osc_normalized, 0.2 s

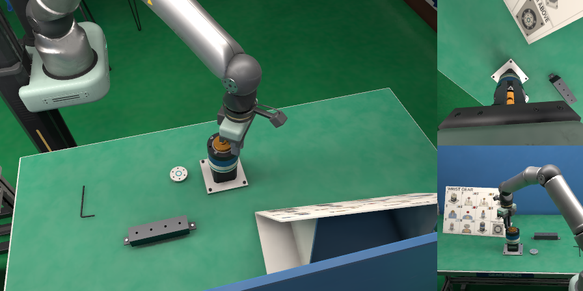R 443 -465 146, 0 0 -100, -59 -81 0, 12. Camera 291 -962 827, 13 60 -79, 97 -23 -2

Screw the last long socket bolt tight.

[0.011, 0.019, -0.002, 0.000, 0.000, 0.636, 0.78]
